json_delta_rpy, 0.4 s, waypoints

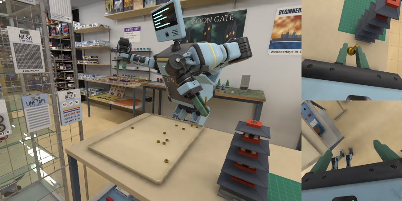R 438 -278 314, 17 0 -98, 0 -100 -1, 110. L 491 548 210, -22 60 -77, 94 34 -1, 23. Base. Camera 976 865 386, -58 -78 -25, -81 59 3

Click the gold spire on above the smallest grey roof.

{"left": {"position": {"x": 33.0, "y": 117.6, "z": 58.9}, "rotation": {"roll": 0.3, "pitch": -0.4, "yaw": -0.7}, "grip": 0.00}, "base": {"forward": 0.0, "left": -0.1, "turn_left": 0.0}}
